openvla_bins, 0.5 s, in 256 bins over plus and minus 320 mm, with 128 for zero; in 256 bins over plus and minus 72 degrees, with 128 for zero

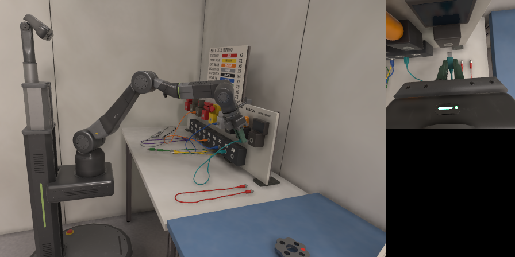R 215 46 1073, 40 82 41, 38 26 -89, 14. Base. Camera 1328, 7 -97 -25

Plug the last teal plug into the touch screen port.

134 128 131 128 129 128 0 128 128 128
